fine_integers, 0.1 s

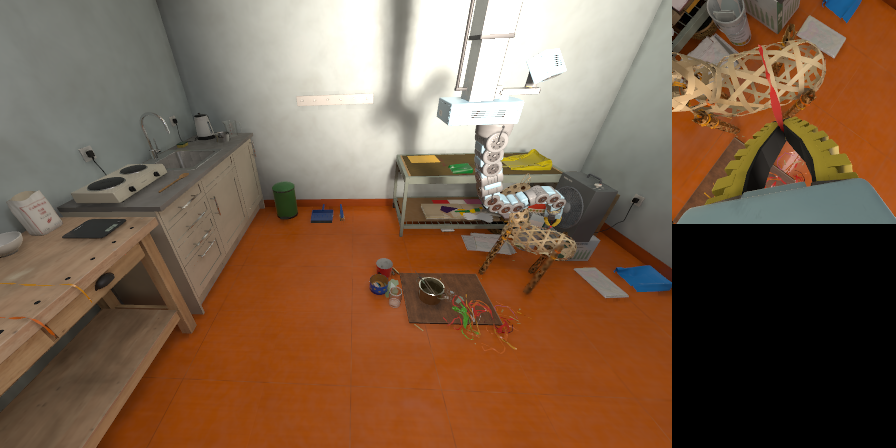R 689 127 611, 37 22 -90, 74 -65 15, 0. Base. Camera -564 -1359 1588, -7 84 -54, 100 5 -4
68938,12672,61147,-27373,-12932,-6800,0,0,0,0

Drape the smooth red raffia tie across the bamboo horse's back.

67115,10408,56947,-27423,-12914,-6755,24,15,-8,3
